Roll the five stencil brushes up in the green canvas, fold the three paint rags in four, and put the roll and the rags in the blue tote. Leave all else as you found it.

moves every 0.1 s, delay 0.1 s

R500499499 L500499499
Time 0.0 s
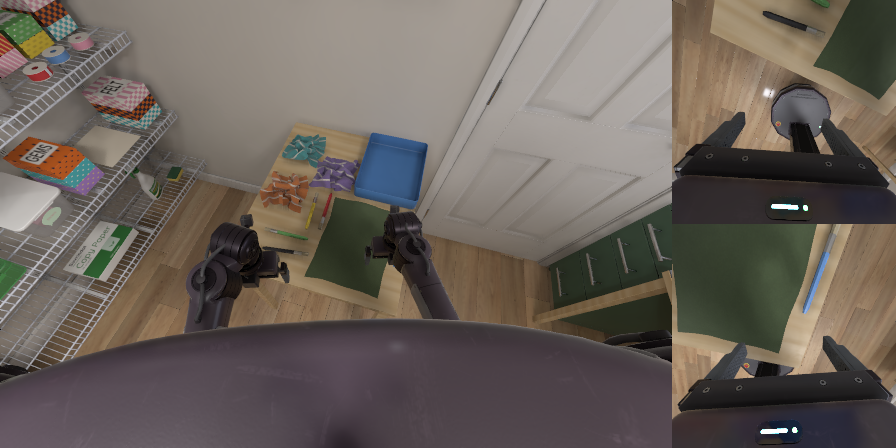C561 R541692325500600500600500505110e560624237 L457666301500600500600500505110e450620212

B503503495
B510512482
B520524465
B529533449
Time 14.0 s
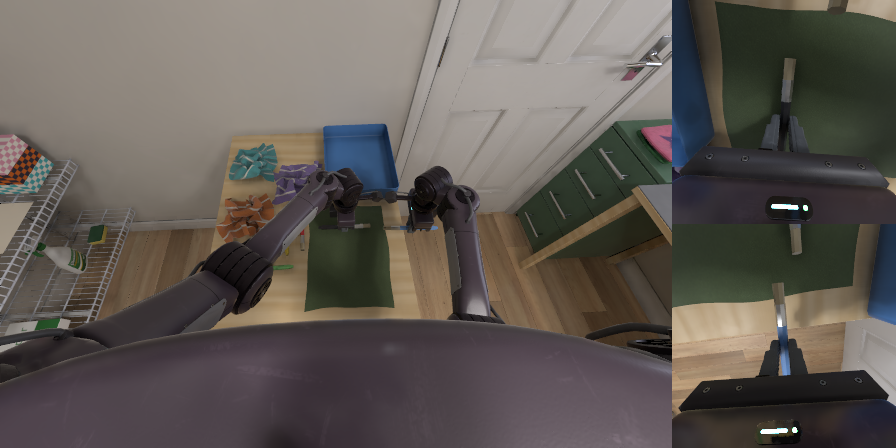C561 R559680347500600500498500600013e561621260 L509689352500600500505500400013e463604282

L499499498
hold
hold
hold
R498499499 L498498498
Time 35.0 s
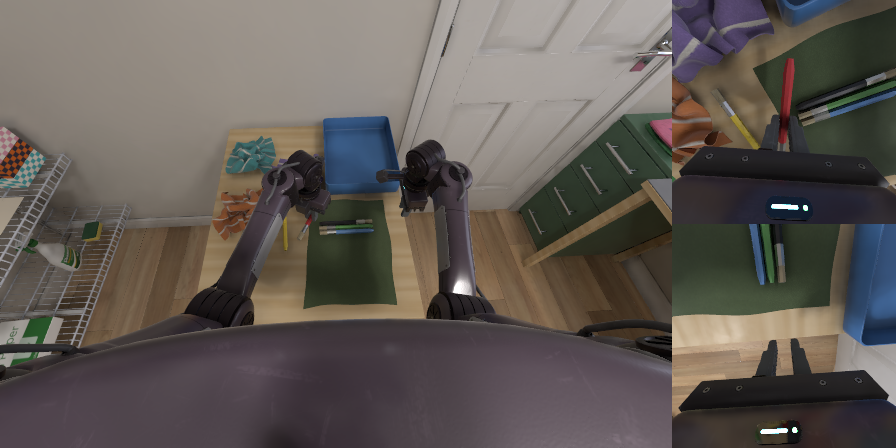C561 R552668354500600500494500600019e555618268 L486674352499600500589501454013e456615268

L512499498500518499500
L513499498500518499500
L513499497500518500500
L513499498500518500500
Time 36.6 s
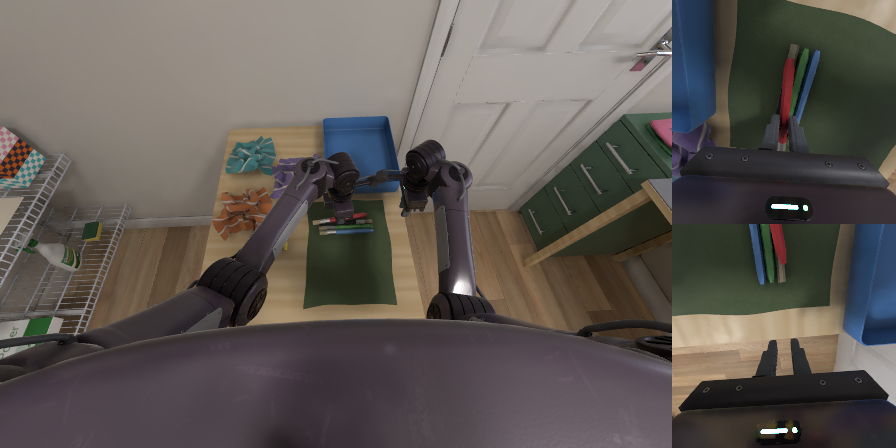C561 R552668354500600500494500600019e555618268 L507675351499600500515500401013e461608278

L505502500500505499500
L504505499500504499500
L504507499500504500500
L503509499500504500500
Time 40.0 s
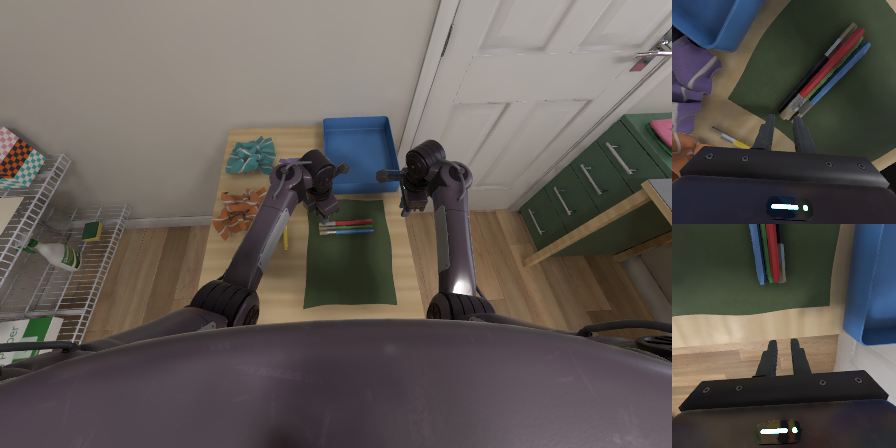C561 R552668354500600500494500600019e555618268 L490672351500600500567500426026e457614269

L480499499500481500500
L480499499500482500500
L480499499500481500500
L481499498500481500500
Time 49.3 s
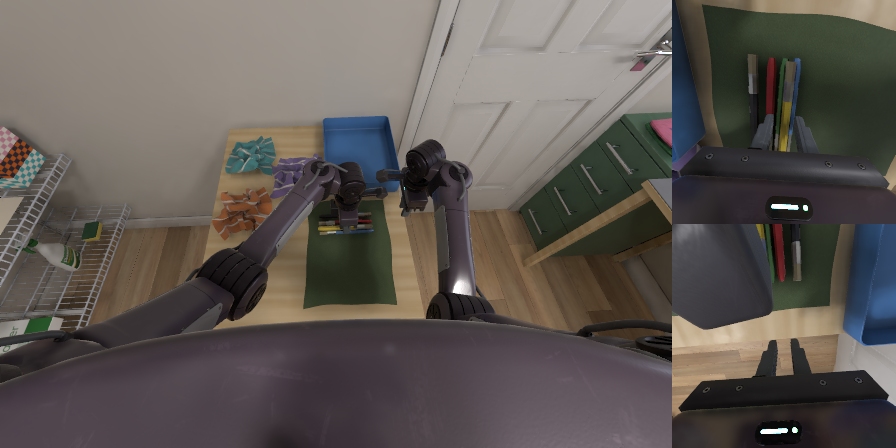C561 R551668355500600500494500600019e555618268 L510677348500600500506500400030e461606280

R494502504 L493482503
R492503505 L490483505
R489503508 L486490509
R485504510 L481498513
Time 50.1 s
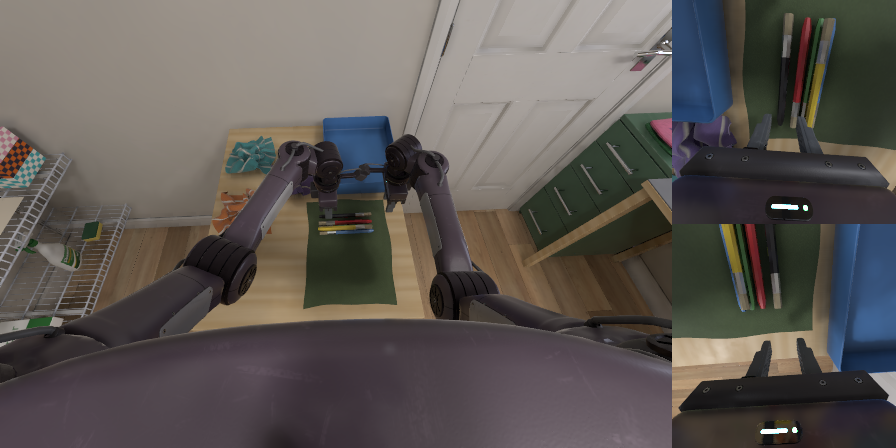C561 R538673365500600500494500600036e557613278 L491674362500600499506500400036e455601286

R481505511 L474503518
R487503507 L483501511
R494501503 L492500504
L497499500501500500500
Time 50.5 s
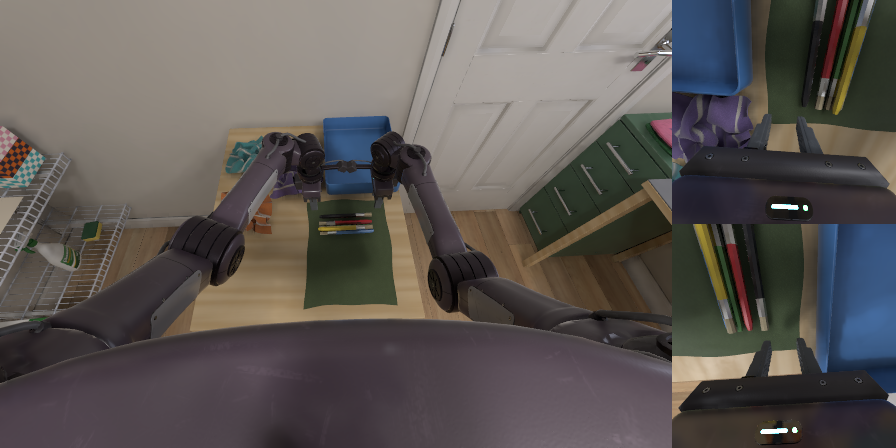C561 R533675368500600500494500600036e556609283 L485675366500600500506500400036e452597290

hold
hold
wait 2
R500498499 L500498498
Re499502503 Le501501502
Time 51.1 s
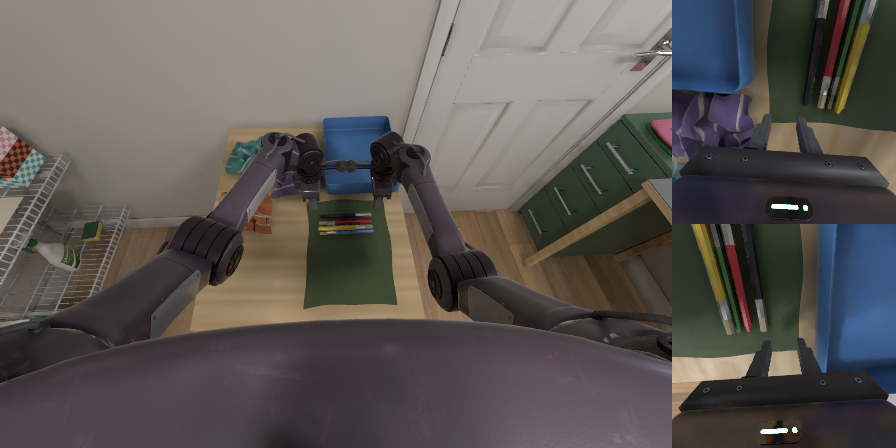C561 R534675368500600500494500600036e556610283 L485675366500600500506500400036e452598290

Re498507502 Le501506502
Re497512502 L500498498e502511502
Re496514502 Le502514502
Re495516502 Le503515502
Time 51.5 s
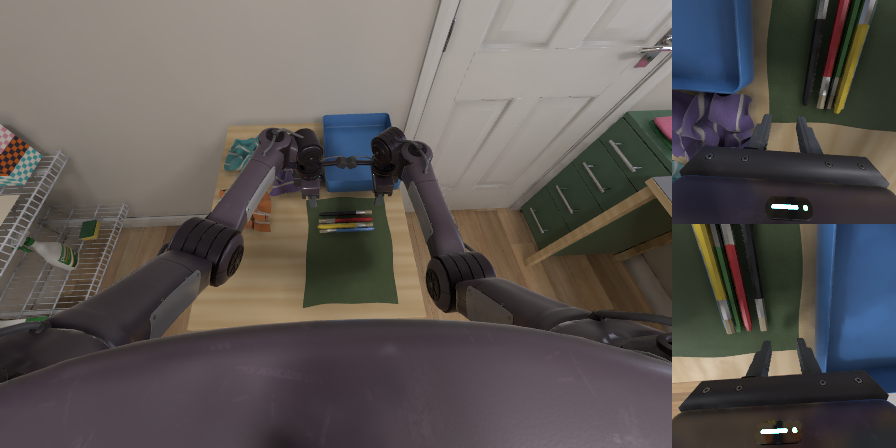C561 R534669368500600500494500600036e554609282 L485669366500600500506500400036e452597290

Re495516503 Le504515502
Re495515503 L500499498e504514503
Re496512503 Le504511503
Re497509503 Le503508503
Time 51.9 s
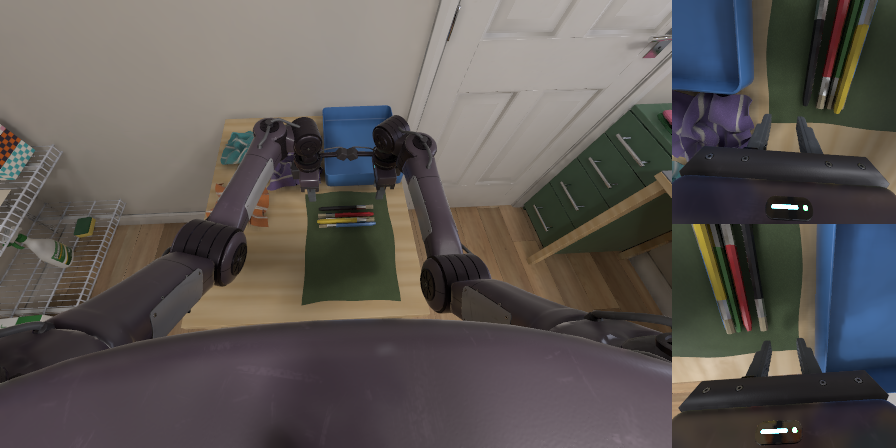C561 R533661368500600500494500600036e552609282 L485662366500600500506500400036e454597290

R499500499
Re500501504 L500499499e501501503
R500499499
hold
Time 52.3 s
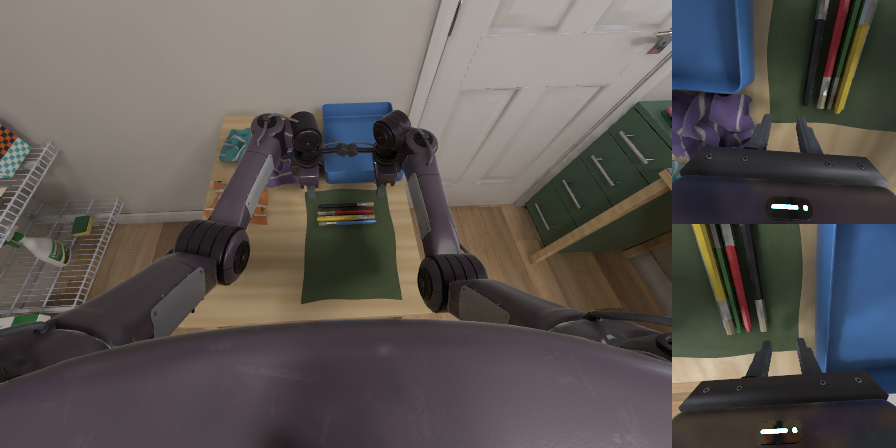C561 R533660368500600500494500600036e551610282 L485660366500600500506500400036e455598290

hold
hold
R501504498 L499504497
R502508499 L499508497
R502513499 L499512497
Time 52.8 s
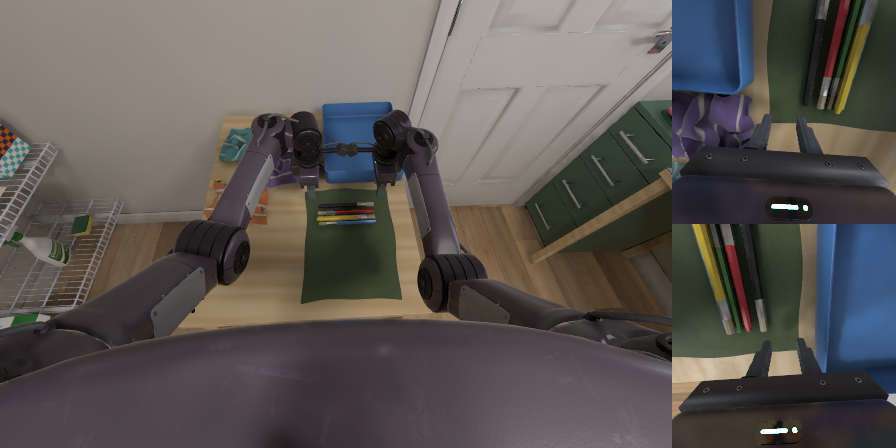C561 R534661368500600500494500600036e552610282 L485661366500600500506500400036e454598290

R502514499 L499514497
R501513498 L499513497
R501509499 L499509497
R501507499 L499507498
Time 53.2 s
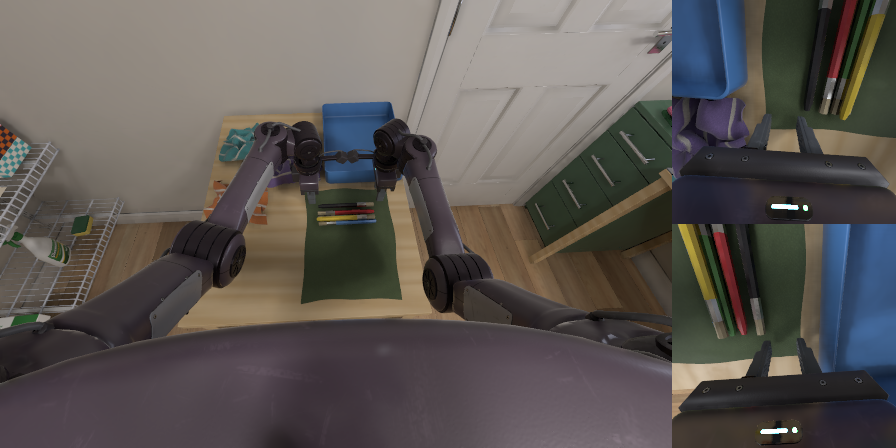C561 R535668368500600500494500600036e554610282 L484668366499600500506500400036e453599289

R500506499 L500506498
R499504498 L500503499
R499502499 L500502498
hold
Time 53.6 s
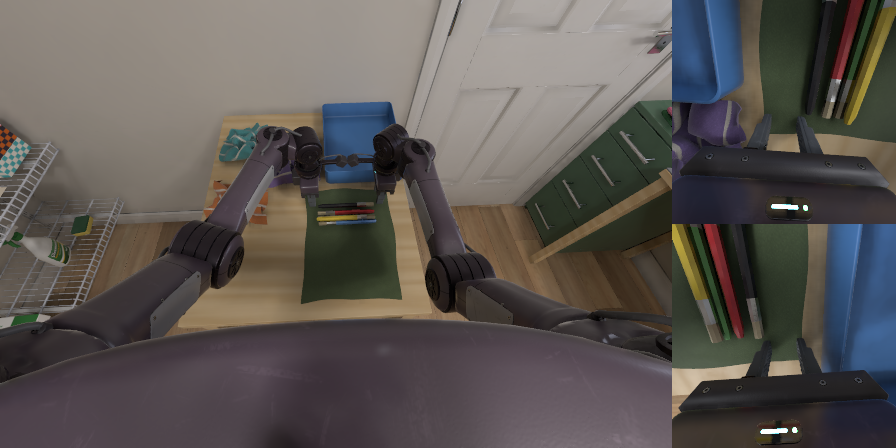C561 R535670369500600500494500600036e555610283 L484670366500600500506500400036e452599290

hold
hold
hold
R500501497500500500497 L500501497500500500497
R500501496 L500501496
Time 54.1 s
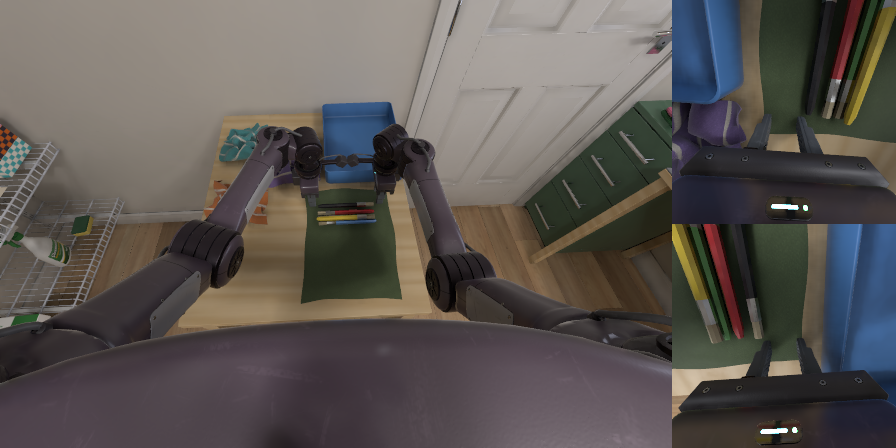C561 R535670369500600500494500600036e555610283 L485670366500600500506501400036e452599290

R500501495 L500501494
R500501494 L500501493
R500501494500500500497 L500501494500500500497
R499501494 L499501494
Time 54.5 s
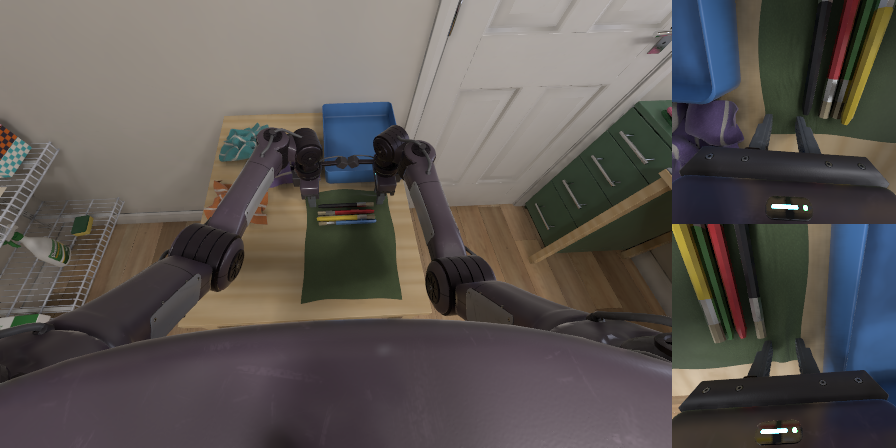C561 R535670367500600501494499600030e555611281 L485670364500600501506501400030e452600288

R499501495499500500497 L499501494499500500497
R500501495 L500501495
R500501496500500500497 L500501496500500500497
hold
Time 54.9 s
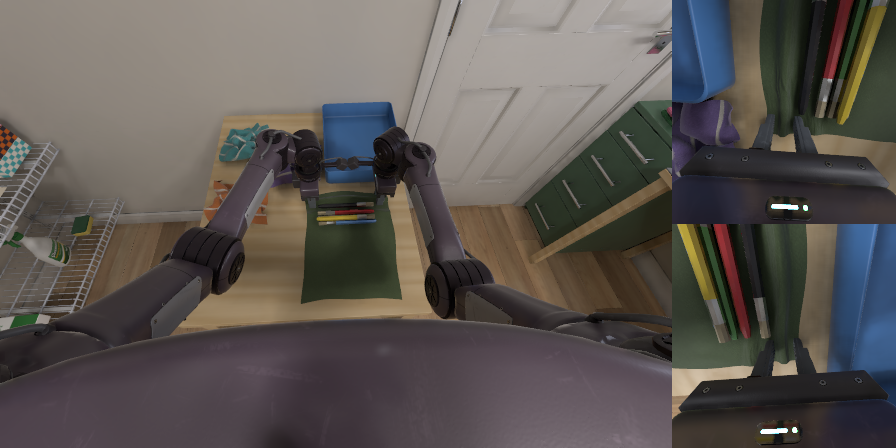C561 R535670366500600500495500600024e554612280 L485670363500600500506500400024e452601287

R500501497500500500497 L499501497500500500497
hold
R500501498499500500497 L500501498500500500497
hold
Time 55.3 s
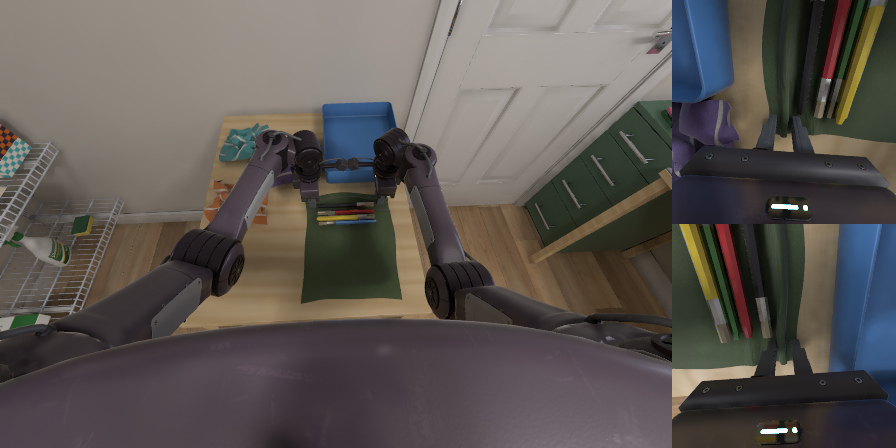C561 R535670366500600500495500600018e554612280 L485670363499600501506501400018e452601287

R500501499500500500497 L500501498499500500497
hold
R500501498500500500497 L499501498500500500497
hold
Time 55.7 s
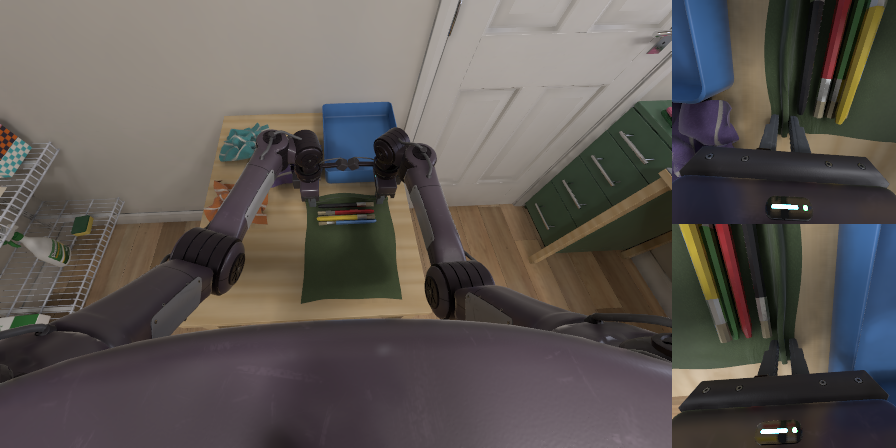C561 R535670366500600501495499600012e554612280 L485670363499600500506500400012e452601288

R500501498499500499497 L500501498500500500497
hold
R500501498500499500497 L499501498500500499497
hold
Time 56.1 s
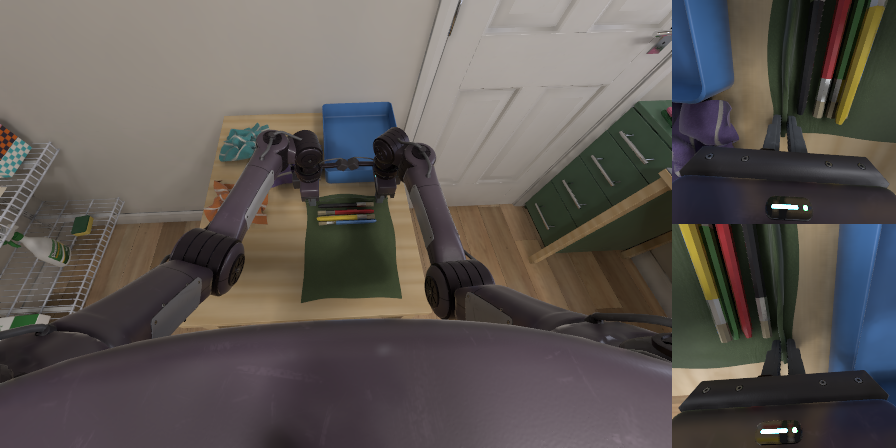C561 R535670366501600500495500600007e554612280 L485670363500600501506501400007e452601287

hold
R499499498500500500500 L500499498
R500497497501500500500 L500497497
R500494496502500500500 L500494496502500500500
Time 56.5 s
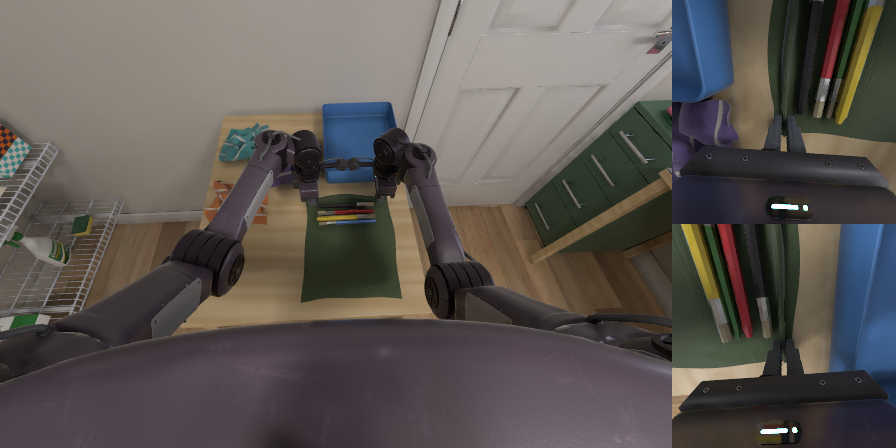C561 R535669365500600501494499600006e554612279 L485669362500600500506500400007e452602287

R500491496502500500500 L500491496503500501500
R500490495503500500507 L499490496503500501500
R500491495504500500500 L500490496503500500500
R500491495504500500500 L500491495504500500500
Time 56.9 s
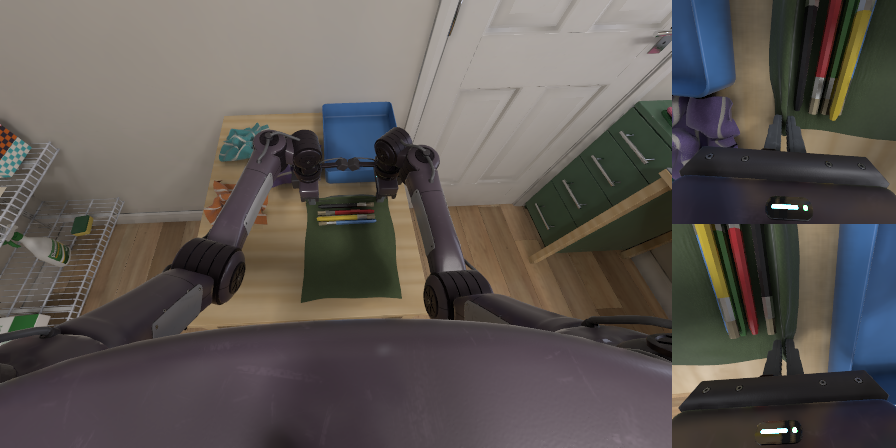C561 R535666364500600505494495600006e554614275 L485666361499600505506505400007e452605284

R500491494505500500500 L500491494505500500500
R500491493506500500500 L499490493506500500500
R501490493506500500507 L499490492507500500500
R501491492507500501500 L500491492507500501500
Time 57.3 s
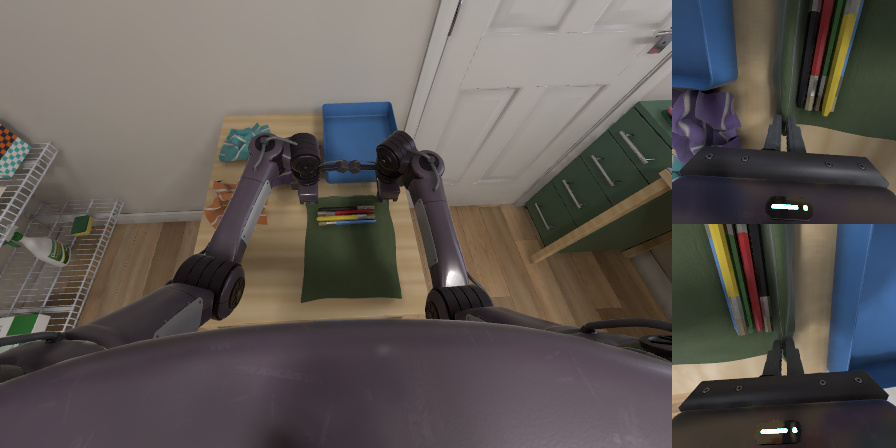C561 R535662361500599514494486599007e555617269 L485662359499599514506514401007e451610278

R500493491508500501500 L500493492507500501500
R500495492507500500500 L500495492507500500500
R500497492507500500500 L500496491507500500500
R500498492508500500500 L499497491508500501500
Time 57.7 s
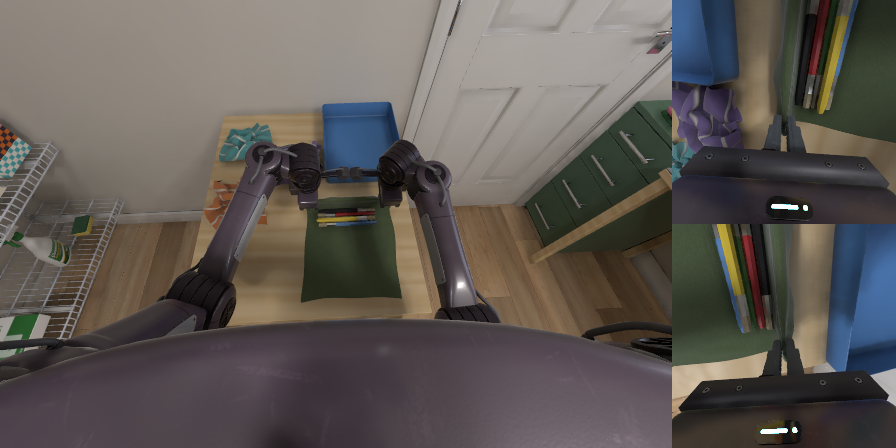C561 R535660358499596526494474596007e560620262 L485659355498596526505526404007e446614272

R501499491508500500500 L500499491508500501500
R501499490509500501500 L500499490509500500500
R500499489509500501500 L500499490509500500500
R500499490509500501500 L500499489509500500500
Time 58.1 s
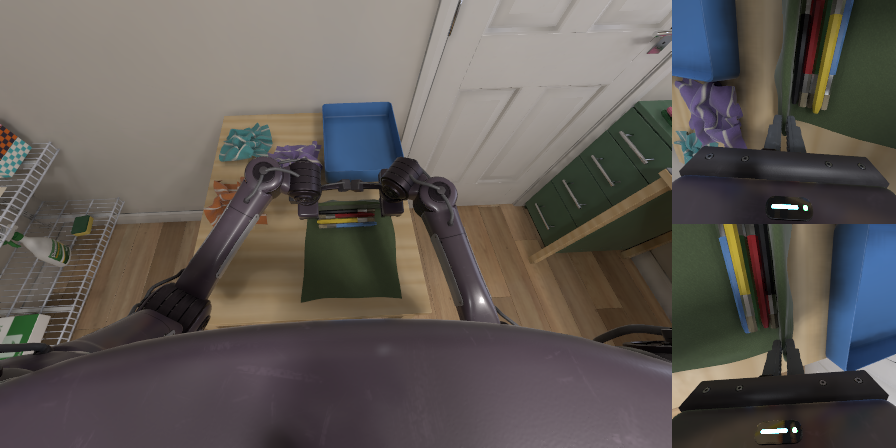C561 R535659354498592539495461592007e571621254 L485659352497592539505539408007e433615267

R500499490508500500500 L501499490508500500500
R501499491507500500500 L501500491507500500500
R500500492506500501500 L500500492506500500500
R500500494504500501500 L499500494504500500500
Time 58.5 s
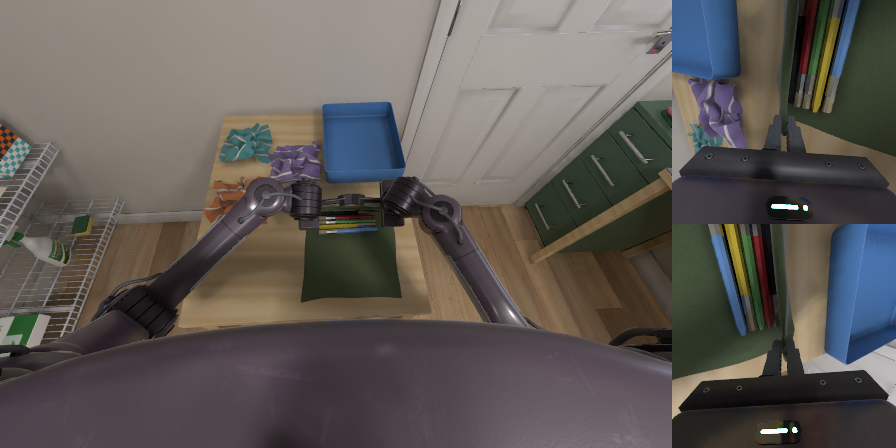C561 R535660350498588548495452588007e584619250 L485659348497587548505548413007e421611267

R500500496503500500500 L500499496503501500500
R499499498
R500499499
hold
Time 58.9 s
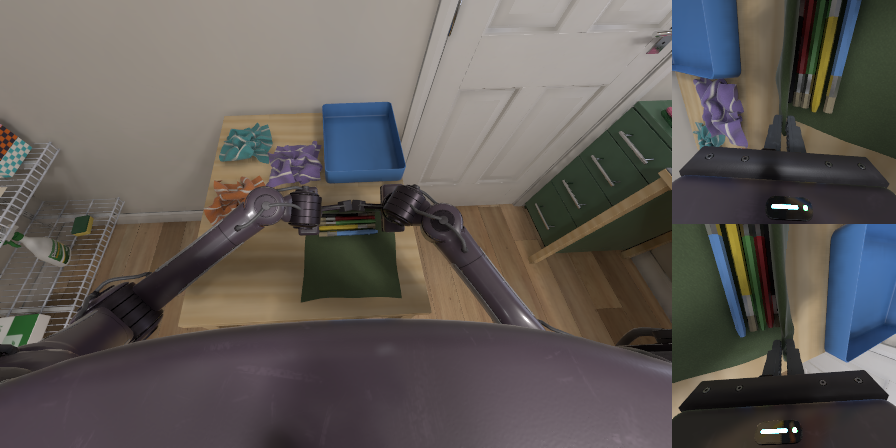C561 R536659350498587550495450587007e587618249 L486659347497587550504550414007e419610267

hold
hold
hold
hold
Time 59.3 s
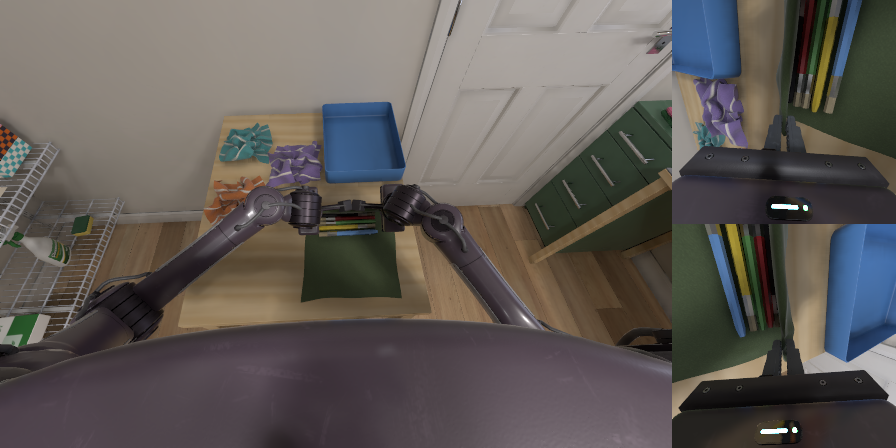C561 R536659350498587550495450587007e587618249 L486659347497587550504550414007e419610267

hold
R501499499
hold
hold
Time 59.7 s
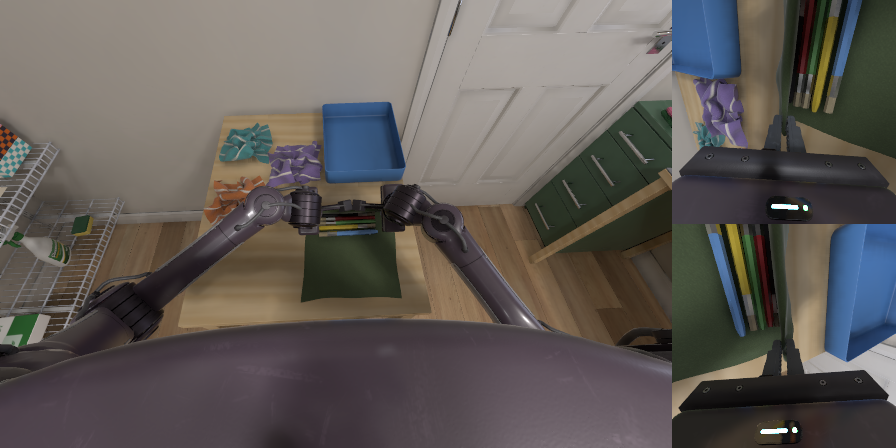C561 R536659350498587550495450587007e587618249 L486659347497587550504550413007e419610267

hold
hold
hold
R500500498501500500500 L500500498501499500500
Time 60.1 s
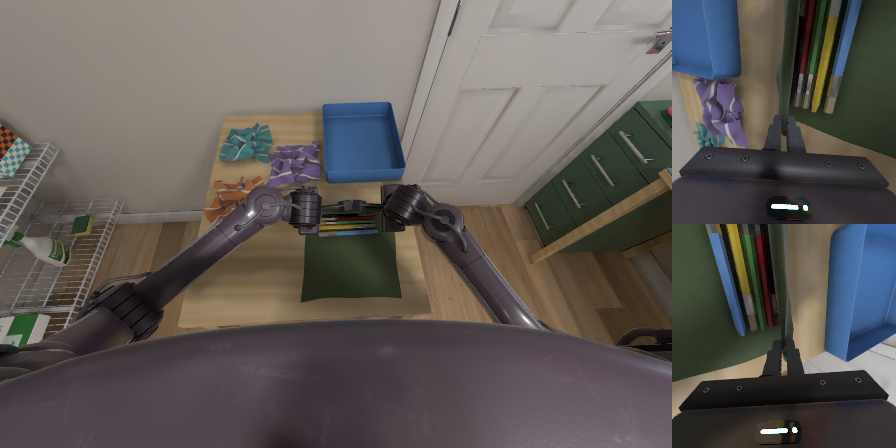C561 R536659350498587550495450587007e587618249 L486659347497587550504550413007e419610267

R500500497502500500500 L500500496
R501500494503500500500 L499500494502500500500
R501501492503500500500 L500501492503501500500
R501501491503500500500 L500500491504500500500
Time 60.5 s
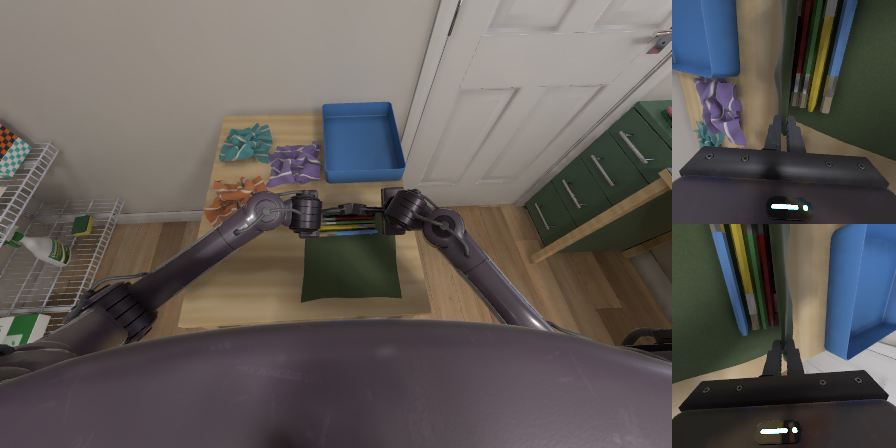C561 R536660348498585553495447585007e593615248 L486660345497585553505553415007e415608267

R502501490504500500500 L499501490504500500500
R502502489504500500500 L500502490504500500500
R501502489504500500500 L500502489504500500500
R501502490504500500500 L500502490504500501500
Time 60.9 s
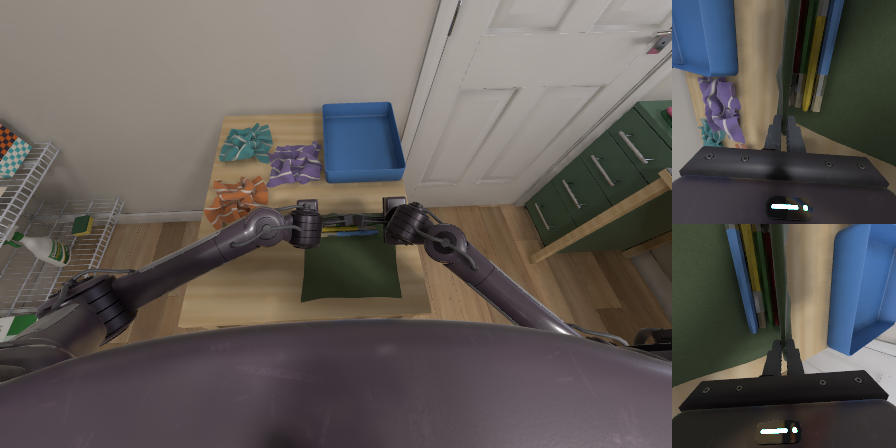C561 R537661344497582557495442582007e602610248 L486661341497582558505558418007e409603269

R501502491503500500500 L500502491503500501500
R500503491502500500500 L500503491502500500500
R500503490503500500500 L499504490502500500500
R500503489503500500500 L500503489503500500500
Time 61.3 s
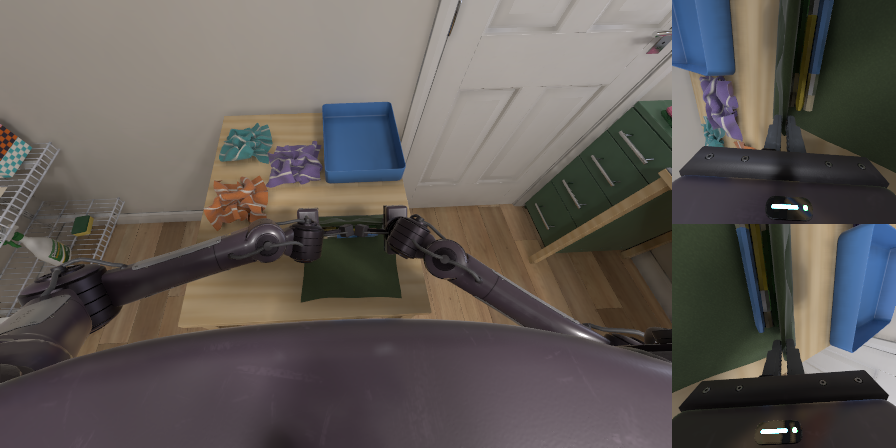C561 R537662339497579561495439579007e607606249 L486662337496579561504561421007e406599272

R501503490503500500500 L500503489503500500500
R501503491 L500504491502500500500
R501503491502500500500 L500503492502500500500
R500503493 L499502493
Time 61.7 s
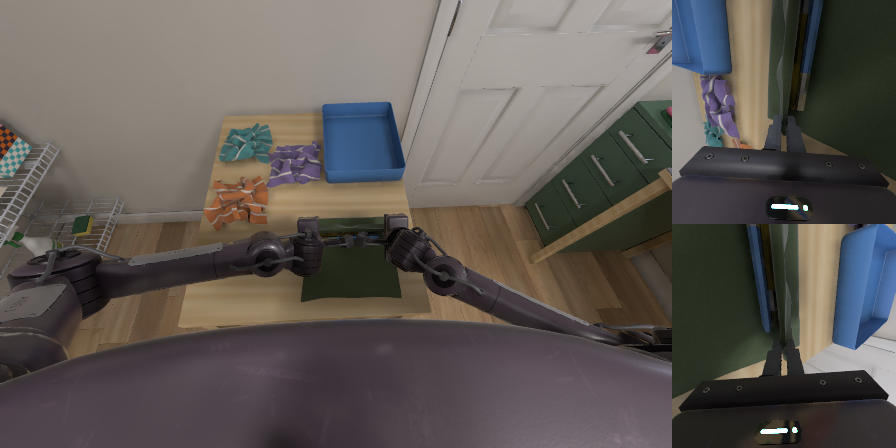C561 R537664336497577564496436577007e611602250 L486664334497577564504564423007e405595276

R500501496 L499501495
R500500498
R500500498500500500507
hold
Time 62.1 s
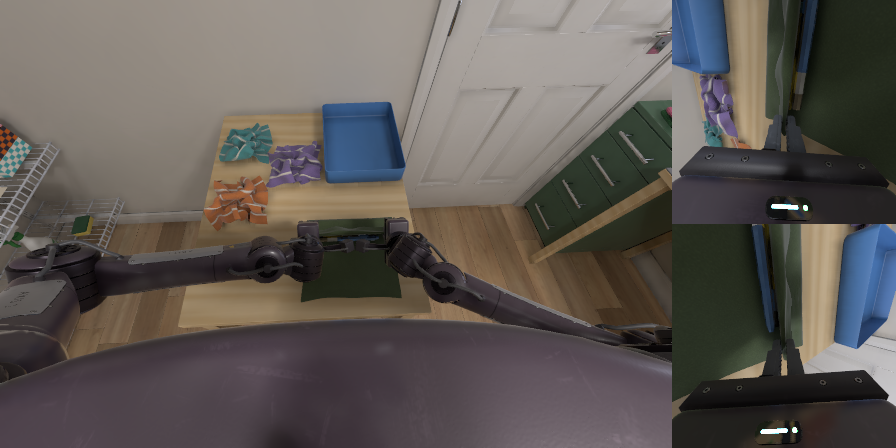C561 R537664335496577564496436577007e611602250 L486664333497577564504564423007e405594277

hold
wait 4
R500500498502500500500 L500500498502500500500
R500500497503500500500 L500500496503500500500
R500500495504500500500 L501500494504500500500
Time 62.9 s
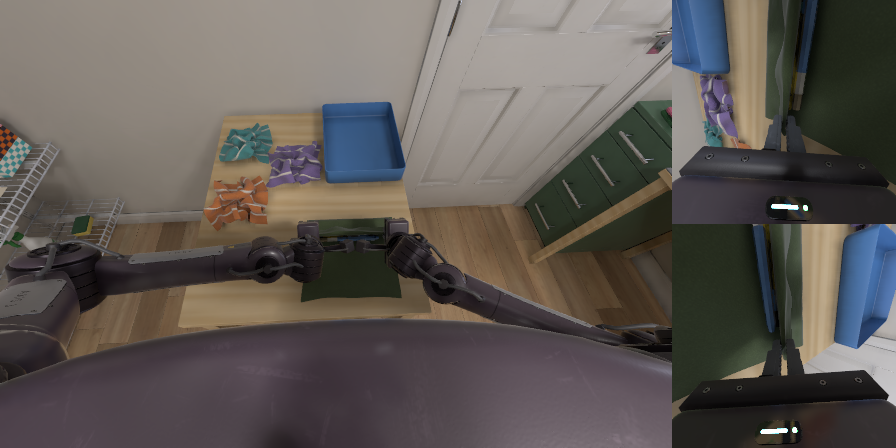C561 R537665335496575565496434575007e612601250 L486664332497575566504566425007e405592279

R500500493506500500500 L500501493506500500500
R500501492507500500500 L500501493507500501500
R500501493506500500500 L500501493506500501500
R500500494505500500500 L499501494504500500500
